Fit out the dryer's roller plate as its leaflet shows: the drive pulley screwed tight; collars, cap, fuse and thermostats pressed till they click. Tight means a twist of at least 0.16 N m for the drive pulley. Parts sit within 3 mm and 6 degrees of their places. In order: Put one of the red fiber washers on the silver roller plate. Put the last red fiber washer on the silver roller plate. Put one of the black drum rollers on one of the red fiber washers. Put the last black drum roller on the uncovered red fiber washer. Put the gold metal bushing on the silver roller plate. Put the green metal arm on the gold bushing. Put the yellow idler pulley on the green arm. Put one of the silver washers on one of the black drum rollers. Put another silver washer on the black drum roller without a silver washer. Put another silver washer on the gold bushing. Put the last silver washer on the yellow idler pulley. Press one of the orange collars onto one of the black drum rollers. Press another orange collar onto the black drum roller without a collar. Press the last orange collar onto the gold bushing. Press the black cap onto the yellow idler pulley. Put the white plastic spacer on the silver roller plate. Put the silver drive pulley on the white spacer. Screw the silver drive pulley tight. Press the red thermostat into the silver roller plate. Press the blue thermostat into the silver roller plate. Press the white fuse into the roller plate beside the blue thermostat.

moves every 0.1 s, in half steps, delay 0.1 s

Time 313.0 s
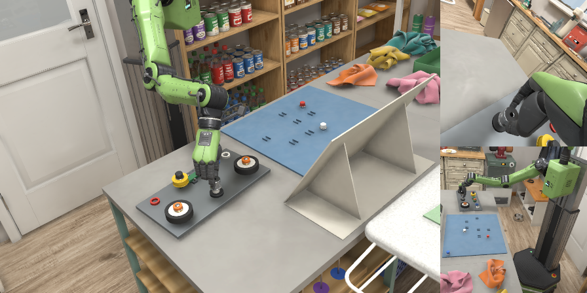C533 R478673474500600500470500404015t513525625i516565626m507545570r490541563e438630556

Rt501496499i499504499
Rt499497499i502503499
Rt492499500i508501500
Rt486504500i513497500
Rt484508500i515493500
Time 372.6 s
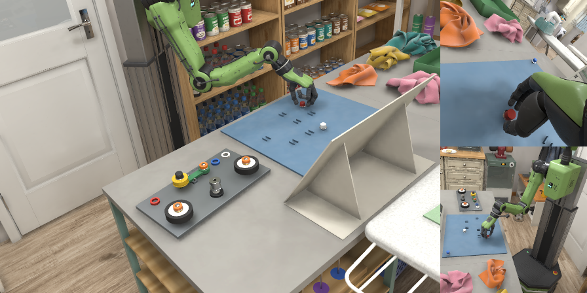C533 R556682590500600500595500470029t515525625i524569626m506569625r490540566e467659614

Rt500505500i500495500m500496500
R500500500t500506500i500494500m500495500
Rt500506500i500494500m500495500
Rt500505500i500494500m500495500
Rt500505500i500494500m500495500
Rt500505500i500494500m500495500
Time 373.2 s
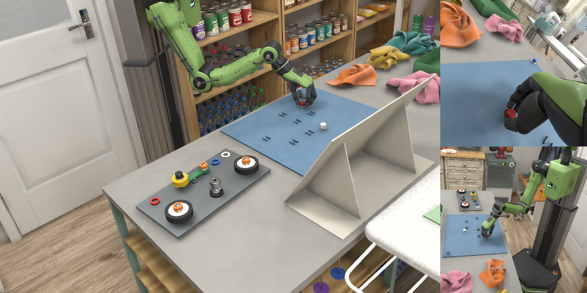C533 R556682590500600500595500470015t515532625i524561626m506562626r490540566e467659614

Rt500500499i500499500m500494500
Rt500505499i499496499m500498499r500500499
Rt501511497i499495498m500497498r500500497
Rt501513497i499495498
Ri499495498m500496498r500500497
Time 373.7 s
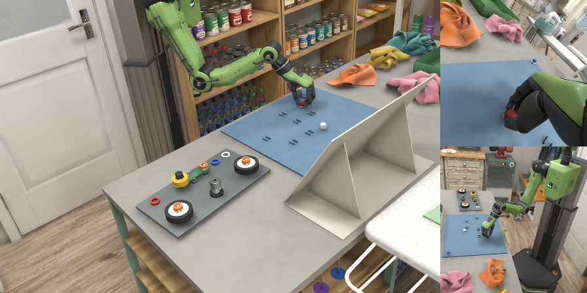C533 R556681590500600500595500470013t515532625i524559626m506560626r490540565e467659614

Rt501510497r500500497
Ri499494498
Rr500500497
hold
Rt501510497r500501497
hold
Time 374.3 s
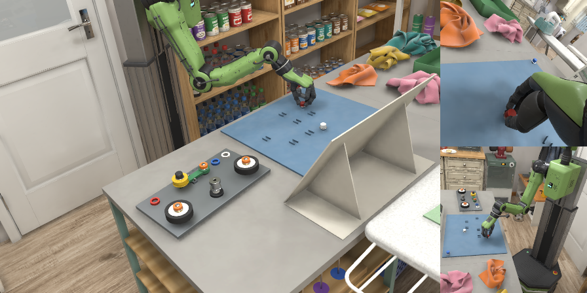C533 R556682590500600500595500470012t515533625i524559626m506560626r490540560e467659614

hold
Rr500501498
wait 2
R500490500r500501499
R500474500
R500444498
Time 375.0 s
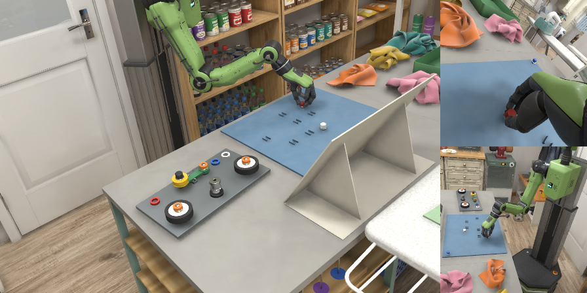C533 R555681590500600500595500470012t515533625i524559626m506560626r490542556e467659614

R498426492500504500500
R488428467500516500500t502511497m500495498
R476450439500528500500
R467474420500536500500
R465490416500538500500
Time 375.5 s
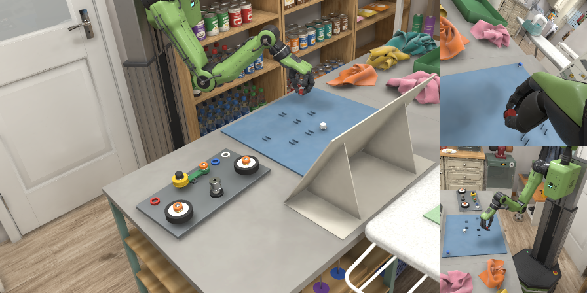C533 R552665581501600500590500457012t515533625i524559626m507560626r490543556e469656604

R465496416500538502500
R465498416500538502500
R465498416498538500500
R465498416498538500500t501512496i499493498m499494497
R465496418500538500500
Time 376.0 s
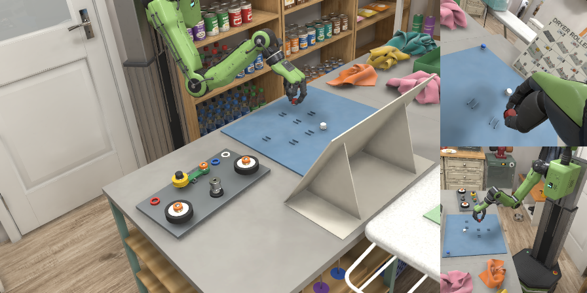C533 R543665560500600500571500429012t515533625i524559626m507560626r490543556e463653589

R467496418500538500500
R467496420498538500500i498493498
R465498418498538500500
R465498420500538500500t501509498i498494498m500497499
R465496418500538502500
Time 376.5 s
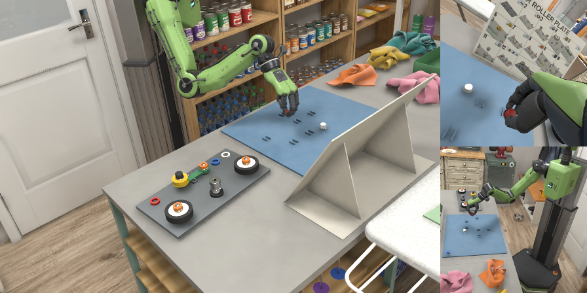C533 R536664541501600500546500411011t515534624i524559626m506559625r490543556e459649579

R465496418500538502500
R463496416498538500500
R461498416498538500500
R460496412498538500500
R460496406500538500500t502510497
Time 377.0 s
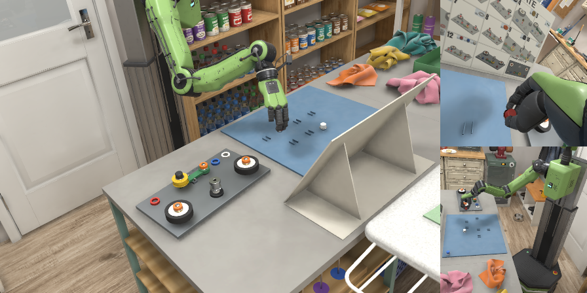C533 R526663518500600500510500400011t515533625i524559626m506560625r490543556e458640567

R458496402500536500500t502512496i498493497m500496498
R458496404498532500500t502513496i498492497m500495498
R461496414498524500500
R475496447498514500500
hold
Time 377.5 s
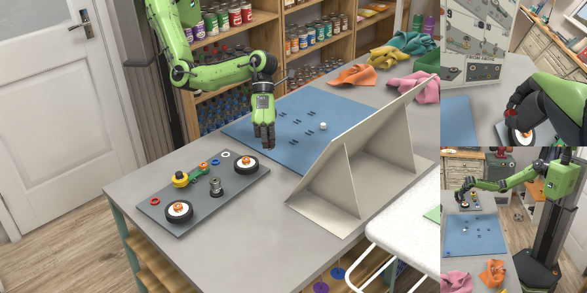C533 R517663496500600500484500401011t515534624i524560626m506560625r490543556e460632560

hold
hold
hold
B500500492
B500500478
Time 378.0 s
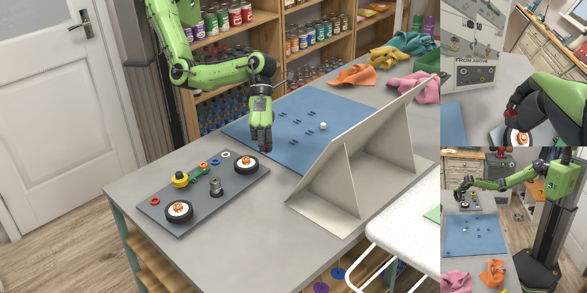C533 R516662494500600500481500402011t515534624i524560626m506560625r490543556e459631559

R498500500 B500500461
R496500498 B500500447
B500500436
R498500498 B500500429
B500500425
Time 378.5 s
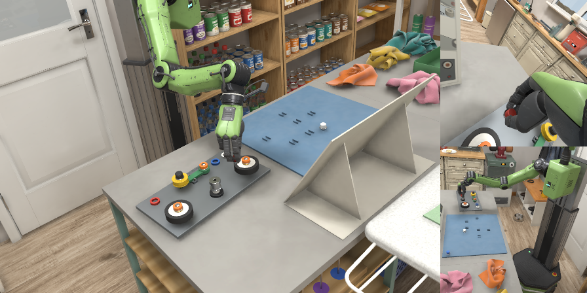C533 R485663482500600500465500406011t515534624i524560626m506560625r490543556e437631556

R500500500500502500500 B500500426
Rt501513496 B500500431
R501500502500500500500 B500500441
B500500453
R503498501 B500500467
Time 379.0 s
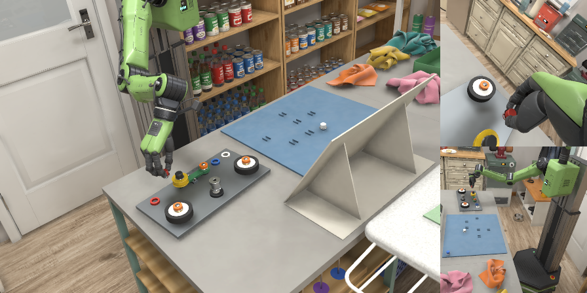C533 R438663475500600500443500418011t515534624i524560626m506560625r490543556e411631558

R503498501t501510497i499493498m500496499 B500500483
Rt500509497m501497499
R504500502
hold
Rt501509497m500496498
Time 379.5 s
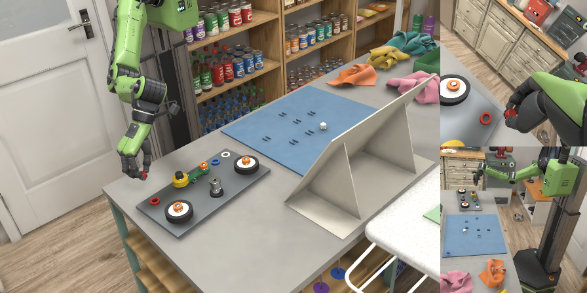C533 R430663475500600500440500420011t514534624i524559626m506560625r490543556e408631558

hold
hold
R512512489500490500500
R520524479500480500500
R525534474500478500500t502510498
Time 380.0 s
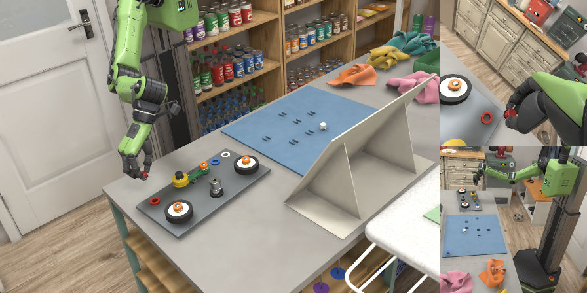C533 R431664474500600500443500418011t514533624i524559626m507560625r490543556e410631558

R520536479500480500500t503511497
R512542489500486500500t503513496m500495498
R504544495500492500500t502511497m500496499
R502540499500494500500
R500528500
